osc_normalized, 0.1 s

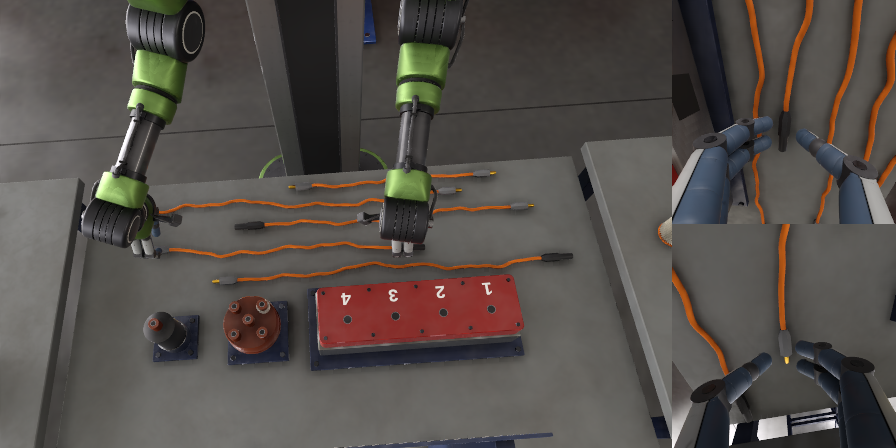R 348 -362 53, 5 -9 -99, 100 -7 5, 26, tips 0 -22 146, 12 21 147, -12 21 147. L 383 167 54, 6 8 -99, -100 7 -5, 25, tips 0 22 145, 12 -21 146, -12 -21 146. Base. Camera 780 28 1040, -41 0 -91, 6 100 -3

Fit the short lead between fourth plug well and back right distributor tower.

[0.008, 0.006, -0.054, 0.000, 0.000, 0.000, 0.59, 0.000, 0.000, 0.000, 0.000, 0.000, 0.000, 0.000, 0.000, 0.000, 0.002, 0.003, -0.052, 0.000, 0.000, 0.000, 0.59, 0.000, 0.000, 0.000, 0.000, 0.000, 0.000, 0.000, 0.000, 0.000, 0.000, 0.000, 0.000]
